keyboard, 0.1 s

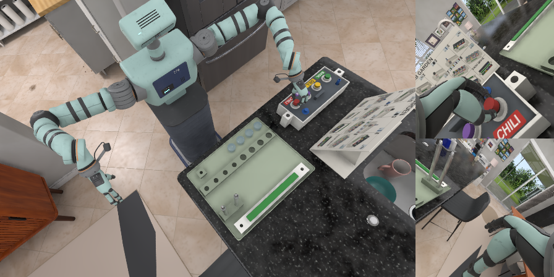R -435 715 151, 0 100 0, 44 0 -90, 81, tips 13 -10 103, 18 89 104, 3 90 105. L 316 877 582, 0 100 -1, -63 1 77, 19, tips 13 -23 104, 21 -56 105, 5 -53 105. Base. Camera 1904, -12 90 42, 99 13 0

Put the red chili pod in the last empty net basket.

L> f1 x15
